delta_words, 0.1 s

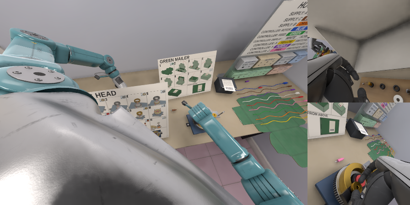R 273 573 245, -1 100 1, 90 1 43, 10, tips 17 29 106, 18 64 108, 6 44 65. L -201 568 415, 0 100 0, -75 0 66, 11, tips 17 -28 107, 18 -66 107, 6 -44 74. Base. Head 39 58. Camera 675, 0 85 53, 100 0 0

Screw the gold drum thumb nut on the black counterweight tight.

R left 1 down 1 near 1 tipnear 1 cw 14 close 1t500500500i500501500m500500501 L right 0 open 1t500500500i500500500m499500500 B500500500
